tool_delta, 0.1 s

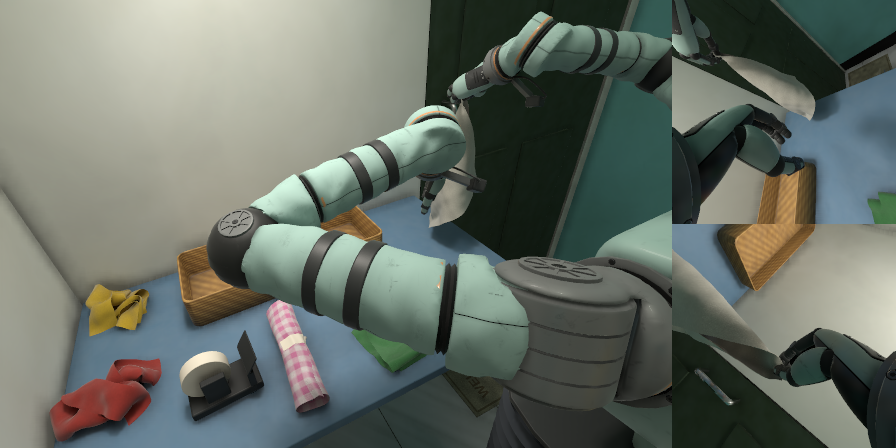R 257 218 773, 23 47 85, -97 21 15, 0, tips 14 42 102, 17 50 105, 4 42 104. L 146 353 580, -14 98 16, -40 9 -91, 31, tips 13 -17 105, 18 -61 105, 4 -61 105. Base. Camera 1370, -5 56 83, 100 8 0

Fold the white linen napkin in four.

R497504504512503507500t501510495i500490497m500497499 L509497499499493499500t500500500i500500500m500500500 B500500500
